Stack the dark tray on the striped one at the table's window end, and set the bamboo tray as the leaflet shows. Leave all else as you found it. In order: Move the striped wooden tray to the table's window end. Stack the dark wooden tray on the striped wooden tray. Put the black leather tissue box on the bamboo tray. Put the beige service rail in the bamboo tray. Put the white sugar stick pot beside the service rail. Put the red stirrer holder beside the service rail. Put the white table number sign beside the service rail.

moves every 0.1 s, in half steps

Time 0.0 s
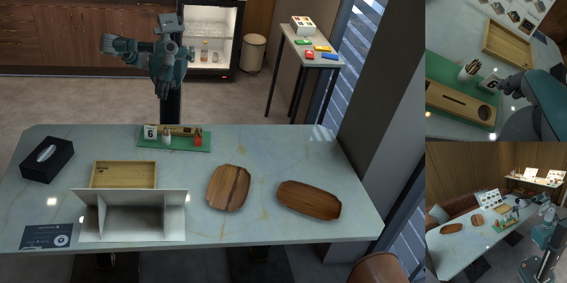C539 R464773673500600501479501402096t515488623i521606624m504606625r487607622l472604602e387728706

R501500502
R501496502
R503488501e500490500
R504476502e502476499
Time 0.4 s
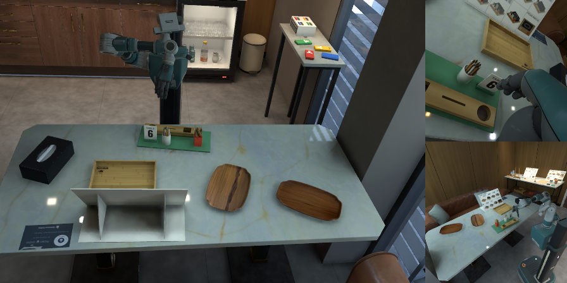C539 R464771673500600501479501402096t515488623i521606624m504606625r487607622l472604602e387727706

R504466502e501466497
R502458503e499460498
R501450502e501456502
R501450502e499456503
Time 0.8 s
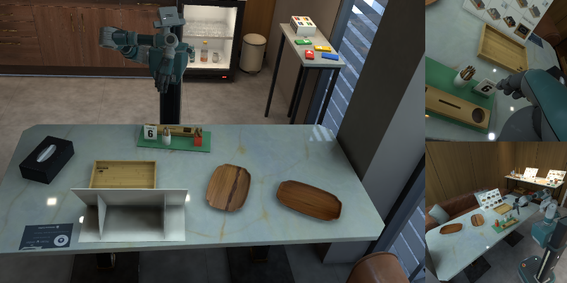C539 R464763673500600501479501402096t515488623i521606624m504606625r487607622l472604602e387719707

R503452501e501458502
R503458501e500460500
R503460501e499460498
R501458502e499460498
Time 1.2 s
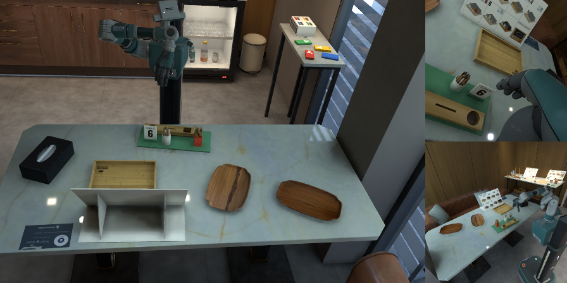C539 R464752673500600501479501402096t515488623i521606624m504606625r487607622l472604602e387710707

R502458503e499460498
R504458502e500460500
R503460501e502462499
R503462501e499462498
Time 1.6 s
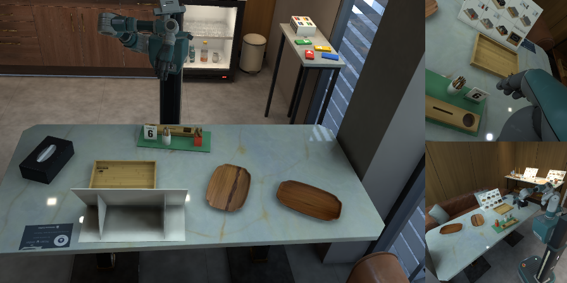C539 R464743673500600501479501402096t515488623i521606624m504606625r487607622l472604602e387701707

R501458502e499460498
R502458503e500458500
R502460503e500460500
R504462502e501462497
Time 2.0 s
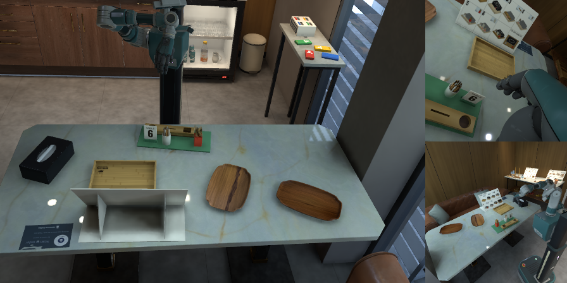C539 R464736673500600501479501402096t515488623i521606624m504606625r487607622l472604602e387692707

R503458501e501460497
R503456501e500458500
R501458502e500458500
R502464503e499460498
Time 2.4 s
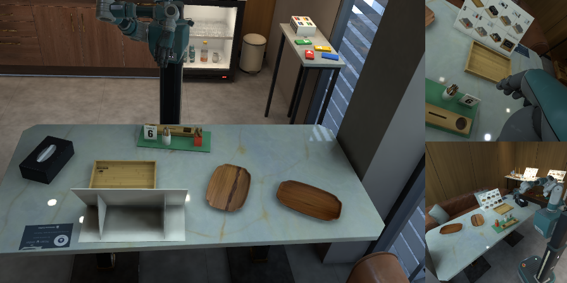C539 R464727673500600501479501402096t515488623i521606624m504606625r487607622l472604602e387683707

R504474502e499466496
R503486501
hold
hold
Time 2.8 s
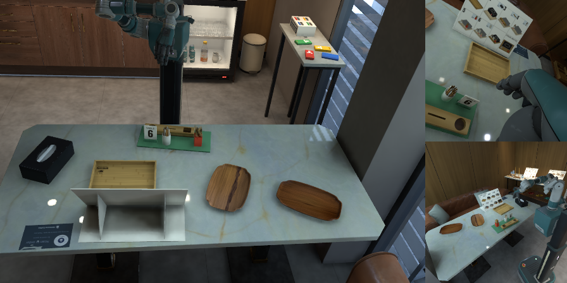C539 R464723673500600501479501402096t515488623i521606624m504606625r487607622l472604602e387679706

R502498503
hold
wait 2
Ri501500500r500492501l500499501
Ri502500500m501500500r500462496l502480507
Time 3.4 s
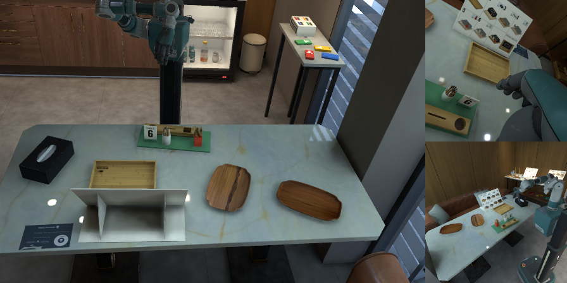C539 R464723673500600501479501402096t515488623i521606624m504606625r487605622l472604602e387679706

Rm502500500r502437471l505448498
Rm502500500r502446450l507437471
Ri501500500r502473451l505458452
Rr501495472
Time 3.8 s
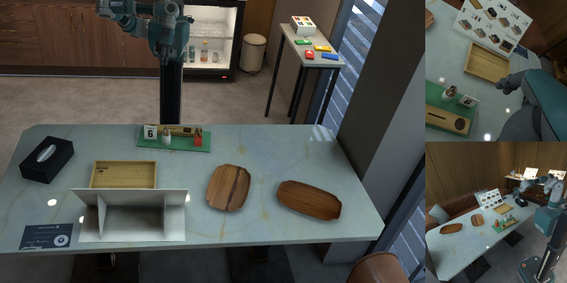C539 R464723673500600501479501402096t515488623i523606624m506606625r489540576l479538579e387679706

Rl500500482
hold
Rr500500499l501500498 B502502503
B507506513
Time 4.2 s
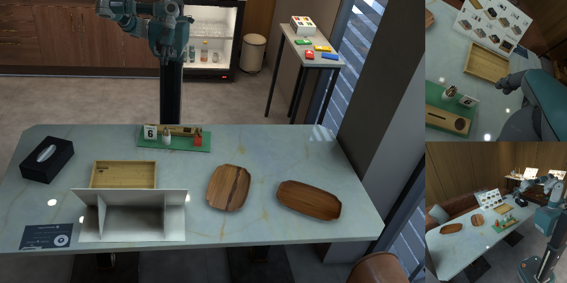C539 R464723673500600501479501402096t515488623i524605624m506606625r490540567l478538561e387679706

B515514528
B523521543
B529528555
B533533564
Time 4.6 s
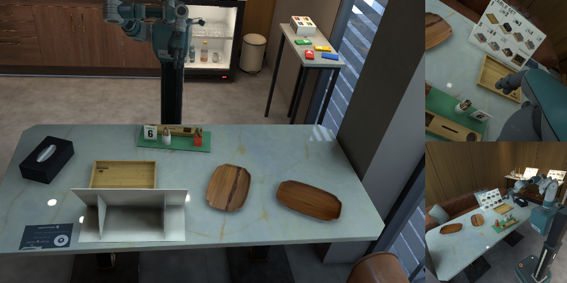C539 R482723665500600501491501400096t515488623i524605624m506606625r490540567l479539560e402679688

B536537570
B538538574
B538539575
B537537572
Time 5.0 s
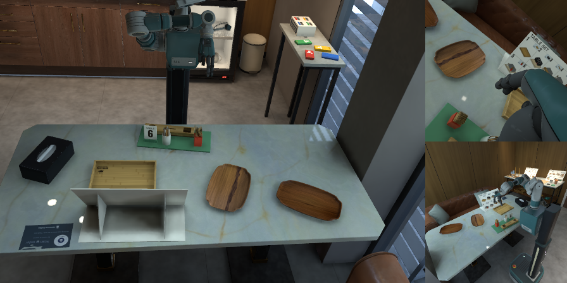C539 R519723654500600501512501401096t515488623i524605624m506606625r490540567l479539560e435679661

B534534566
B529529557
B523523546
B517516533
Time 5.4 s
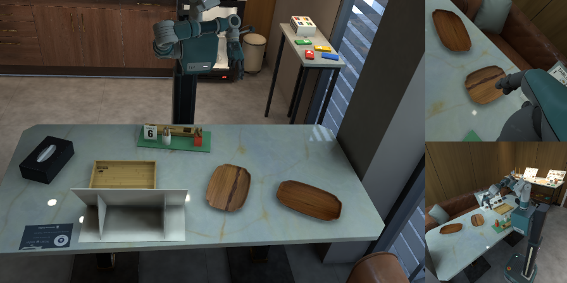C539 R550723652499600501529501404096t515488623i524605624m506606625r490540567l479539560e466679644

B510509519
hold
hold
hold
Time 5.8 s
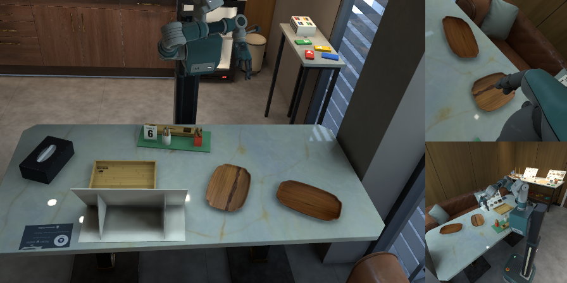C539 R555723653499600500532501405096t515488623i524605624m506606625r490540567l479539560e472678641

hold
hold
hold
hold
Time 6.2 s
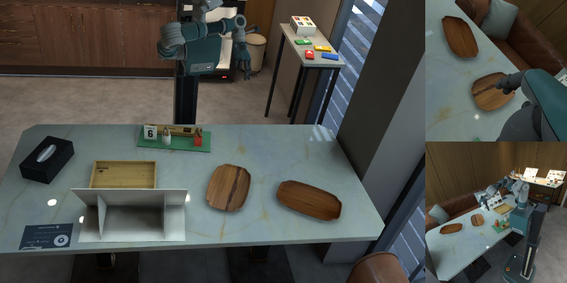C539 R555723652499600501532501405096t515488623i524605624m506606625r490540567l479539560e472679641

hold
hold
R502500503502500499500
R503504505506500498500
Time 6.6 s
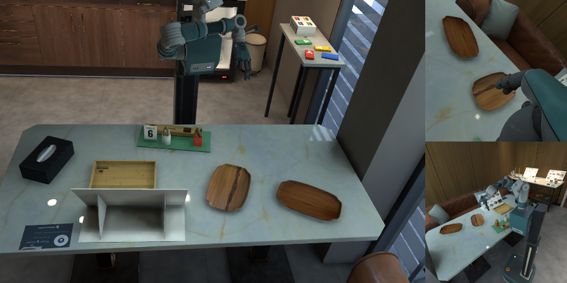C539 R555723653500600502532501405096t515488623i524605624m506606625r490540567l479539560e472679641

R504510509512502497500
R507516514518502495500e495510492
R510518519527502494500e492512491
R512518526535504491500e488518486
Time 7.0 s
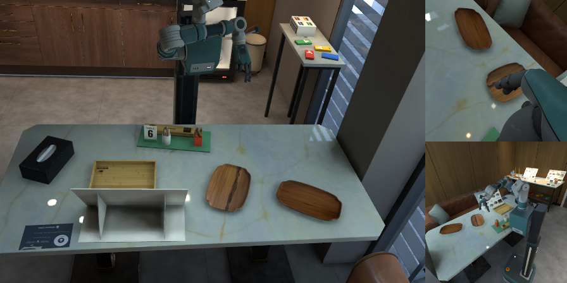C539 R556726655503599515531513406096t515488623i524605624m506606625r490540567l479539560e471681639

R514520529543506489500e488526482
R518518534551508486500e486530478
R520512537557512484500e483534478
R524502540563516483500e482538476
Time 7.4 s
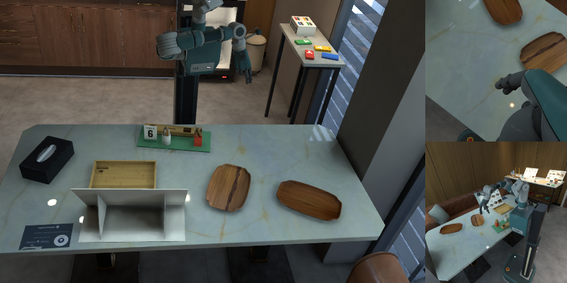C539 R561729665516583553528547416096t515488623i524605624m506606625r490540567l479539560e468687635

R527492537571520480500e479542475
R533478531577524478500e475544476
R536466522581528478500e475550476
R539452505588534478500e472556475
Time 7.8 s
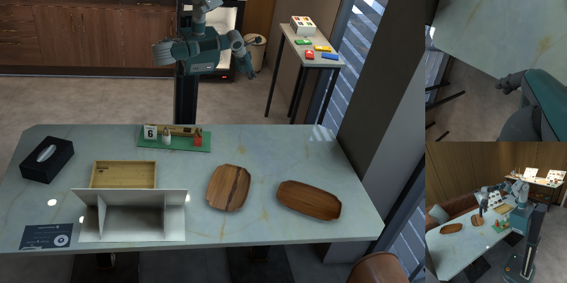C539 R569722671539539584525583450096t515488623i524605624m506606625r490540567l479539560e463696630

R539440484594540479500e469560478
R539434453599546480500e465562480
R535432422603552482500e462566482
R531438386607556485500e461568485
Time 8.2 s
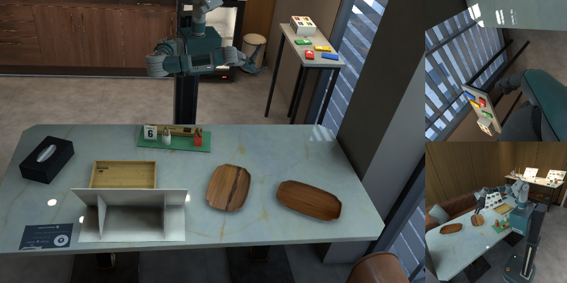C539 R577708662565480573528596501096t515488623i524605624m506606625r490540567l479539560e457708626

R522454354611560487500e463570488
R508480320613564490500e461572492
R490512296615566494500e457570497
R470548280617568495500e460572500
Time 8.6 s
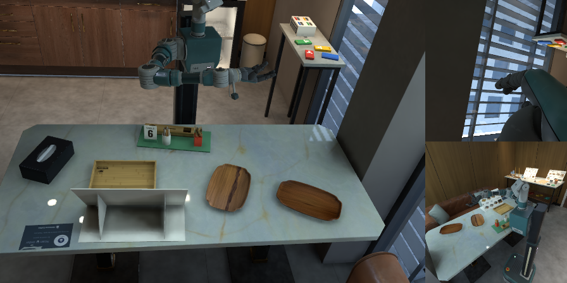C539 R579703616581442491551562559096t515488623i524605624m506606625r490540567l479539560e449722625

R450576279617568495500e461564502
R438566299610564492500
R438522333599558487500
R443478365589550482500
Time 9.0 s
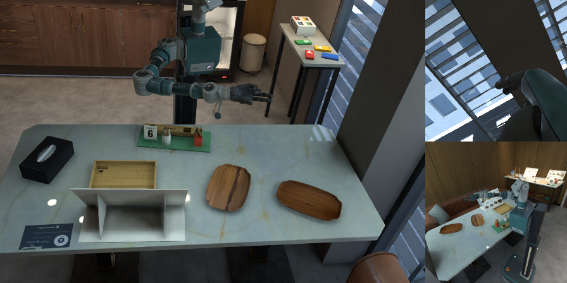C539 R566713572558474423581509558096t515488623i524605624m506606625r490540567l479539560e442730625

R446462389584542478500
R447466413581536478500
R450478435581530478500e512492497
R456486455581524481500e517508496
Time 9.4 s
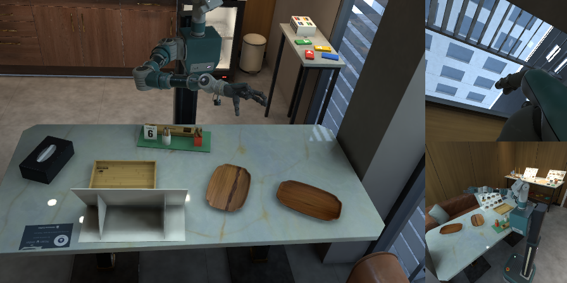C539 R554710553536520409590468529096t515488623i524605624m506606625r490540567l479539560e443724625

R466498477580516483500e515498497
R471492495574512482500e509482499
R473506506572508486500e504482499
R468530509566506495500e500488500
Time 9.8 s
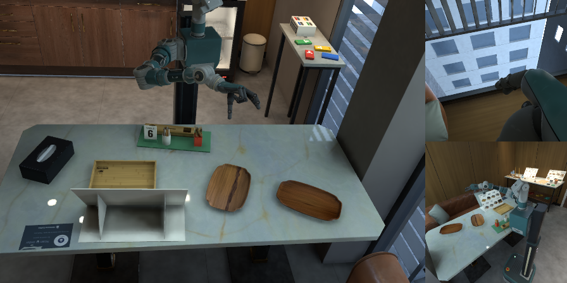C539 R547713552533563430588452498096t515488623i524605624m506606625r490540567l479539560e445723625

R461554506560504504500e494494502
R453570505554500510500e489496502
R451568509548498511500e488498503
R455560515543498510500e489498502
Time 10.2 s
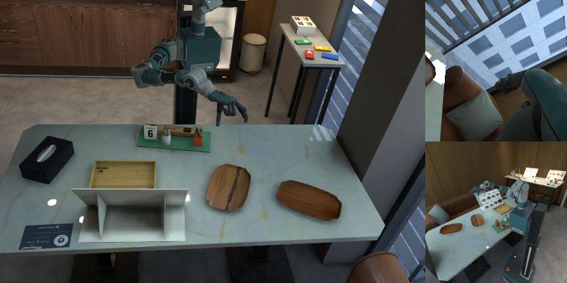C539 R536728554528587459591462481096t515488623i524605624m506606625r490540567l479539560e442721626

R460548519539496508500e493498500
R464536521535496506500e494498499
R470530520529494505500e493500504
R474522519526494502500e497500502
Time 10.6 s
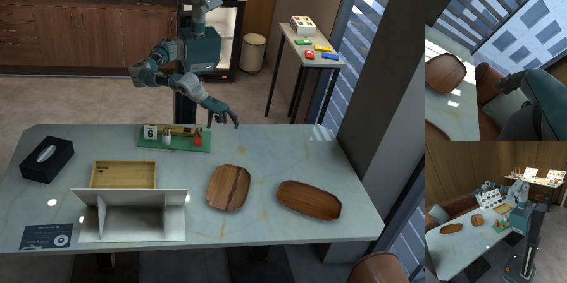C539 R529736559525595482593471476096t515488623i524605624m506606625r490540567l479539560e439721627

R479514516520496501500e497502502
R485508514516498502500e498500501
R489506512511498502500
R494502509507498500500
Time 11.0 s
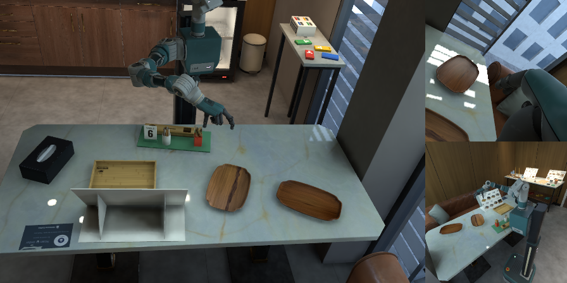C539 R525738561525597493593474475096t515488623i524605624m506606625r490540567l479539560e438721627

hold
hold
hold
R503498505
R502500503t500502501i500495501m500498500
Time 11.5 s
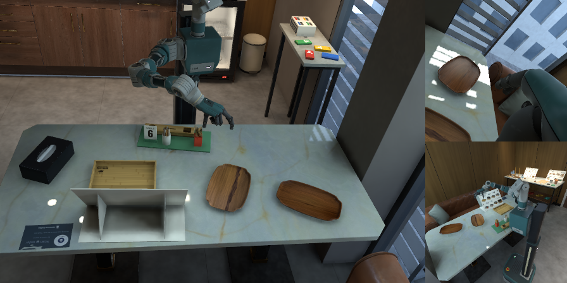C539 R525738562525597494593474475096t515488623i524605624m506606625r490540567l479539560e438721627

R502518503t500507501i500489501m500492500
R502542503t500511501i500486501m500488500
R502576503t500512501i500488500m500488500e488532500
R501600502t500512500i500489500m500488500
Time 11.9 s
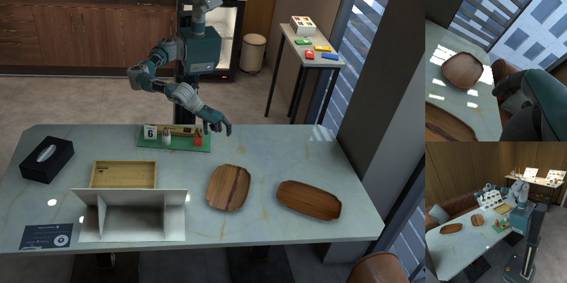C539 R526750562525597494593474475076t515500625i524589626m506593625r490540567l479539560e437725627

R499614503t500512500i500489500m500488500
R501620504t500512500i500489500m500488500
R502620503t500512500i500489500m500488500
R502620503498502501500t500511500i500488500m500488500e501554504
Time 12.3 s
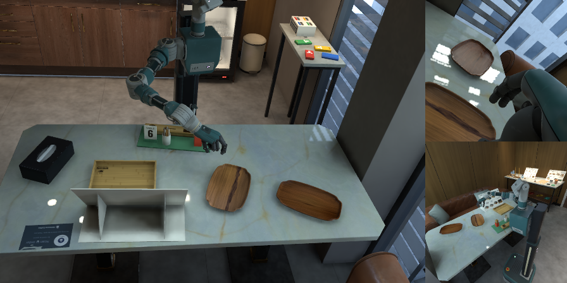C539 R525776562525597494593474475047t515515625i524575626m506578625r490540567l479539560e435738628

R502618503t500510500i500495500m500488500e505550504
R502618503t500509500i500494500m500495500e512554504
R502616503t500503500m500495500
R502610503t500504500
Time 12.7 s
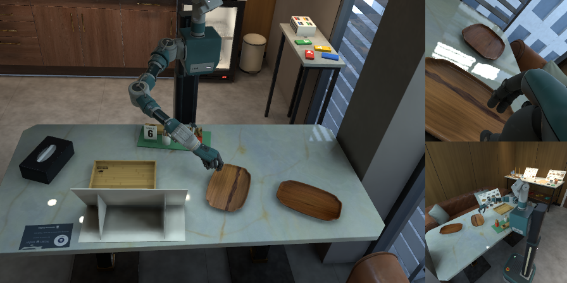C539 R526801562524597493593475475030t515523625i524568626m506569625r490540567l479539560e436749629

R499586503t500505499i500496499m500496499r500500499l500500499
R501558504t500501500i500500499m500499500
R502528503t500501500i500501500
R502508503
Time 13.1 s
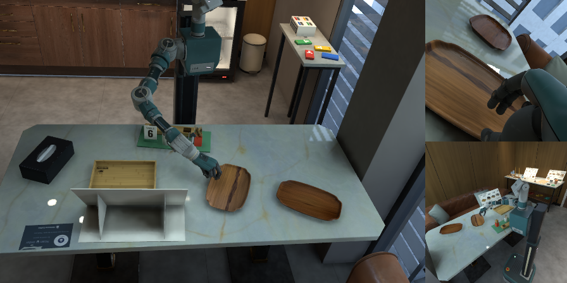C539 R526812562525597493593474475027t515526624i524568625m506568625r490540566l479539559e439757631

hold
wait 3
R501498504
R502496506
hold
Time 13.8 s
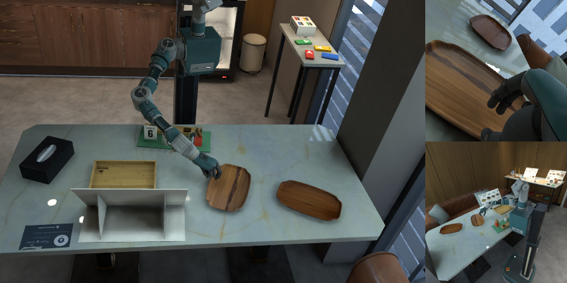C539 R526812563525597493593474475027t515526624i524568625m506568625r490540566l479539559e439757631

hold
hold
R499524510
R499548517501500497500e503522508
R500558514e508528509
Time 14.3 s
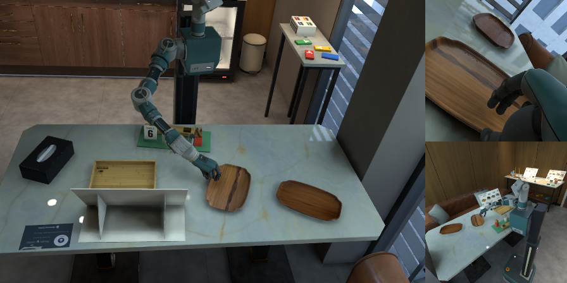C539 R525817564525597493593474474027t515526624i524568625m506568625r490540566l479539559e439759632

R501550504
R502532503
R499512503
Rt499497501
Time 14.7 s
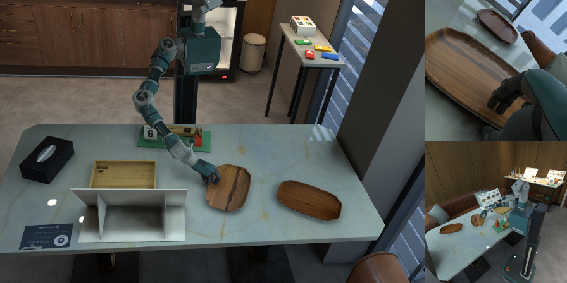C539 R525823564526596493593473474024t516529624i524568625m506568625r490540566l479539559e440762632

Rt499495501
Rt499498501i500497500m500497500
Rt499501501i500495500m500495500
Ri500495500m500495500
Rt499502501i500495500m500495500
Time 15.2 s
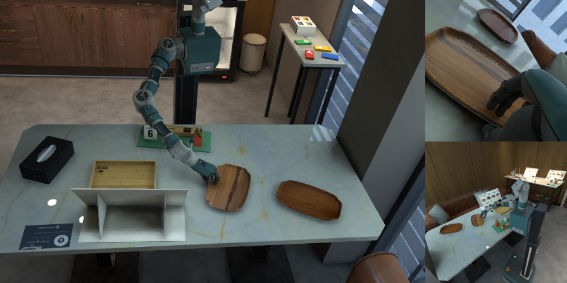C539 R525823564526596493593474474017t516532624i524564626m506563625r490540566l479539559e440762632

Rt499502501i500495500m500495500
Rt499502501i500494500m500495500
Rt499502501i500494500m500495500
Rt499498501i500494500m500495500
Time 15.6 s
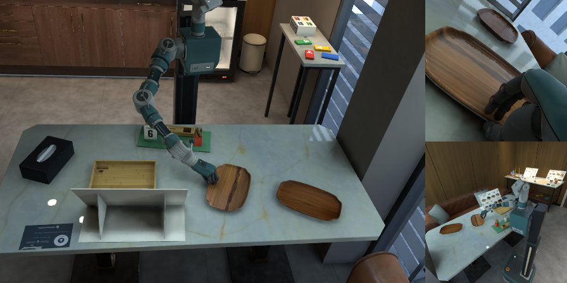C539 R525823564526596493593473474006t515536624i524558626m506558626r490540566l479539559e440762632

Rt500498500i500494500m500494500
Ri500494500m500494500
Rt500507498i499497499m500496498
Rt502521493i498492496m500492495r500501498l500501498
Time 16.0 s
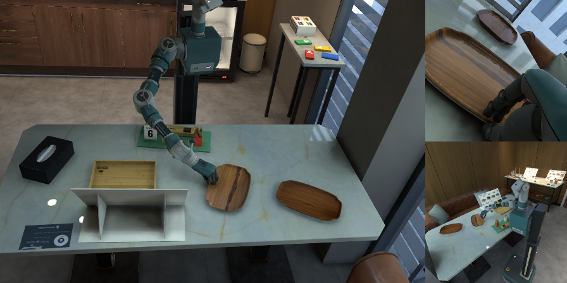C539 R526823564526596493593473475004t515534625i524552626m506554626r490540566l479539559e441762632

Rt503533485i496487492m499486491r500500497l501500497
Rt504535483i496485491m499487492r500500497l501501497
Ri495482490m498487493r500500497l501501497
R501508504t505534483r500500497
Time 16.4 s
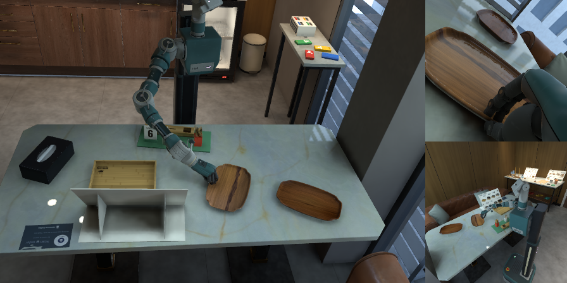C539 R525823564527596493593473474000t515538624i524552625m507552624r490540562l479540556e440763632

Ri495483492r500500497l500500498
Rr500501497l500500498
hold
R501504504501500504500r500501498l500501498
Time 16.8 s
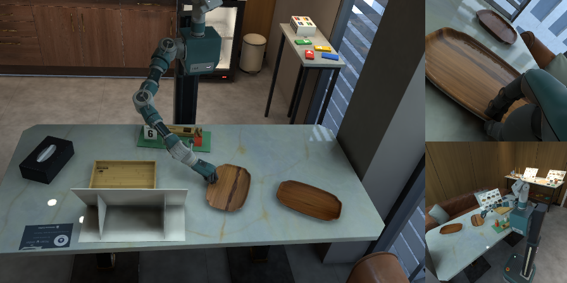C539 R525823564527596493593472474000t515538624i523551625m509552624r490541559l479540553e440763633

R505488504500500507500
R511464502502500511500t505535483r500501498l500501498
R519436500504500514500
R524420496504500517500
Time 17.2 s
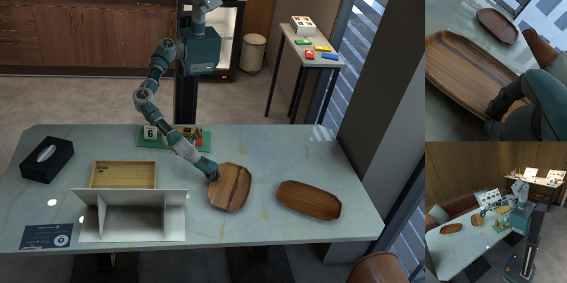C539 R527817564521598495594479474000t515538624i522552625m509552624r490542557l478541551e441757630

R533418495504500517500t505534483m496486493r499501499
R541422493504500517500e550440474
R548428490505500518500e567442478
R553430489504500517500t505532483m496485491r500501500e576446481
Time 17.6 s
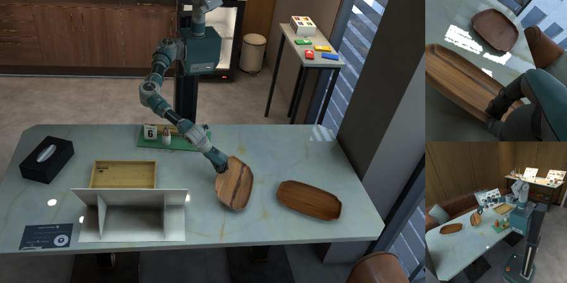C539 R535801562508600498596492473000t515540624i523553626m509553625r490542556l478541551e450744625

R547428491504500514500
R534422494502500511500
R519414500t505530484i496480490m498483490
R507410503
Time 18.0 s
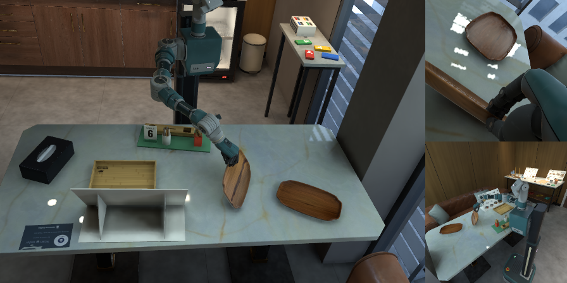C539 R542785560500600500596500473000t515542623i523554626m506555626r490543556l478541551e461734623

R501424504
R501446504
R502472503
hold
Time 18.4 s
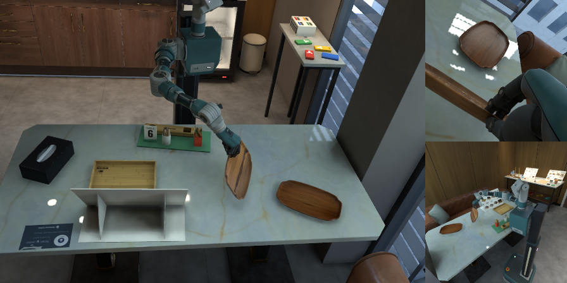C539 R542773560500600500596500473000t515542623i524554626m505555626r490543556l478541551e461729623

Rt505528486
hold
hold
hold
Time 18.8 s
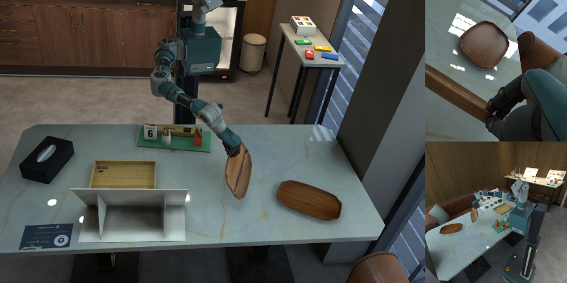C539 R542774560500600500596500473000t515541623i524554626m505555626r490543556l478541551e461729623

R501498504
hold
hold
hold
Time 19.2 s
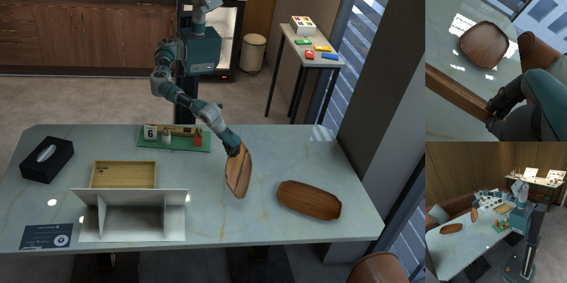C539 R542774560500600500596500473000t515541623i524554626m505555626r490543556l478541551e461729623

B498505502
B496515505
Rm499481488 B493526509
B491536513
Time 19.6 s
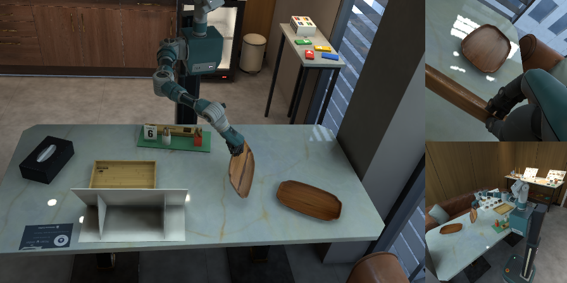C539 R548774564501600500597499474000t515541623i524554626m506555626r490543556l478541551e467729626

B488545516
B487553518
B485559520
B483563522
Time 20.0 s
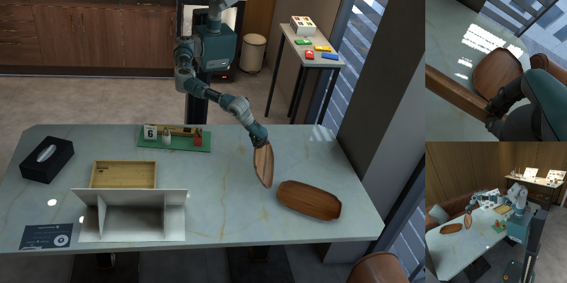C539 R572774577500600500598500479000t516541623i525554626m508555626r490543556l478541551e492729637

B482565523
Rm497480487 B482566523
B483564522
B484562521
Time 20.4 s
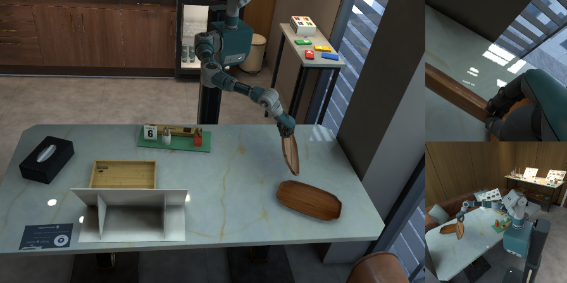C539 R611774602500600500599500486000t516541623i525554626m507555626r490543556l478541551e522729654

B485557520
B487551518
B489543515
B491535512
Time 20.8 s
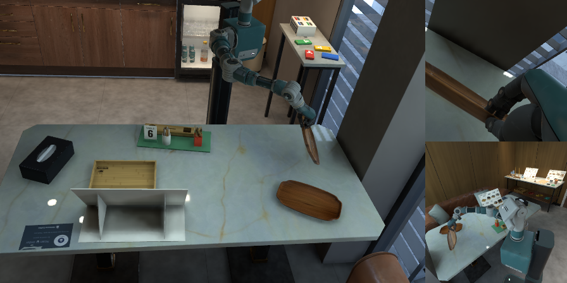C539 R637774622500600500600500492000t516541623i524554626m506555626r490543556l478541551e546729668

Rt505527486i494479489 B493525509
B496514505
hold
hold
